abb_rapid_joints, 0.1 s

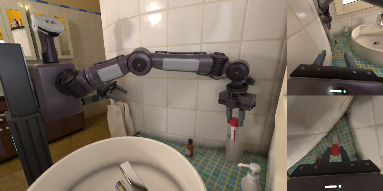R joints -54 128 -15 30 -32 72 110, 442 -775 184, 12 -5 -99, -26 -96 2, 30. L joints 71 1 -76 123 -41 -46 -101, 264 -286 260, 24 -91 -34, -94 -14 -32, 60. Torso joints 546. Camera -176 -854 451, 71 65 -27, 67 -74 -4
T_ROB_R: MoveAbsJ [-54.1,127.7,-15.2,30.3,-32.4,71.7,110.1], vmax, fine, tool0;
T_ROB_R: g_MoveTo 30.1;
T_ROB_L: MoveAbsJ [71.5,0.8,-75.7,122.7,-41.2,-46.2,-101.3], vmax, fine, tool0;
T_ROB_L: g_MoveTo 60.1;
Set_torso [545.8];

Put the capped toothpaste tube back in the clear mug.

T_ROB_R: MoveAbsJ [-54.3,127.7,-15.3,29.9,-32.2,72.1,110.2], vmax, fine, tool0;
T_ROB_R: g_MoveTo 50.1;
